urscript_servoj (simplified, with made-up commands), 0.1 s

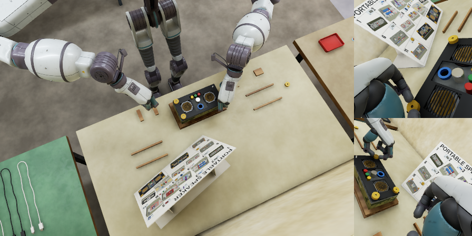R joints 43 79 -54 139 54 -54 31, 438 -238 192, -1 0 -100, 83 55 -1, 15, tips 24 34 133, 26 83 135, 9 55 92. L joints 30 42 -41 121 36 -70 19, 540 102 76, 0 0 -100, -83 56 0, 8, tips 27 -38 133, 26 -76 135, 9 -56 79. Torso joints 568. Base. Camera 861 -262 1185, -29 12 -95, 41 91 -1
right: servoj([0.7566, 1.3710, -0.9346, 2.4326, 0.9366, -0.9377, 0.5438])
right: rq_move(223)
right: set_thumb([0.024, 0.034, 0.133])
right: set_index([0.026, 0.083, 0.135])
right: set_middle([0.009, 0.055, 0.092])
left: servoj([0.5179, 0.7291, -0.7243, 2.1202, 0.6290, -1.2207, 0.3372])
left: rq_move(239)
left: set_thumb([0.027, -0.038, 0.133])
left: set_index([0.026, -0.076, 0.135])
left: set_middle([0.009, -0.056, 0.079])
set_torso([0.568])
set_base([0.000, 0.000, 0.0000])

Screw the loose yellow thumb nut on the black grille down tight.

right: rq_move(224)
right: set_thumb([0.024, 0.033, 0.133])
left: servoj([0.5182, 0.7298, -0.7247, 2.1199, 0.6309, -1.2181, 0.3330])
left: rq_move(255)
left: set_thumb([0.026, -0.052, 0.127])
left: set_index([0.029, -0.062, 0.128])
set_base([0.000, 0.000, 0.0002])
